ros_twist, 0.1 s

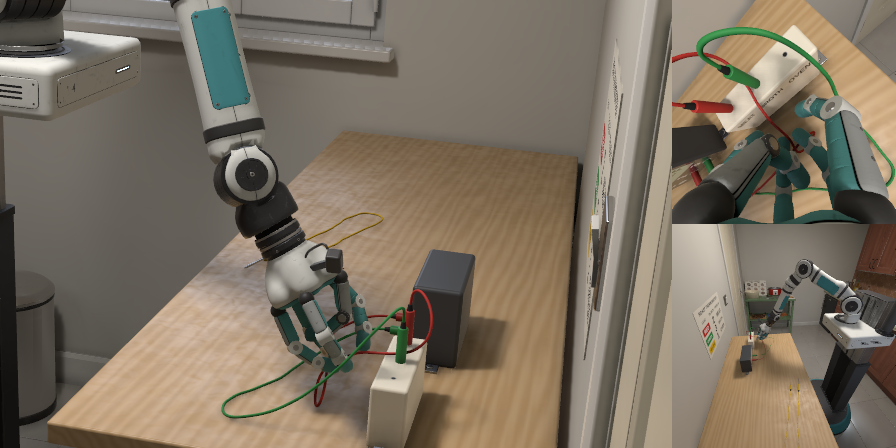R 648 -277 76, 57 -5 -82, -82 9 -57, 30, tips 0 28 100, 33 -11 147, 11 17 146, -12 16 147, -33 -11 147. Camera 904 -1525 658, -21 93 -31, 97 24 6

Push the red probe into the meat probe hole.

twist: {linear: {x: 0.007, y: 0.012, z: 0.019}, angular: {x: -0.27, y: 0.04, z: 0.35}}
gripper: {position: 0.030}
thumb: {thumb_x: 0.000, thumb_y: 0.000, thumb_z: 0.000}
index: {index_x: 0.000, index_y: 0.000, index_z: 0.000}
middle: {middle_x: 0.000, middle_y: 0.000, middle_z: 0.000}
ring: {ring_x: 0.000, ring_y: 0.000, ring_z: 0.000}
little: {little_x: 0.000, little_y: 0.000, little_z: 0.000}
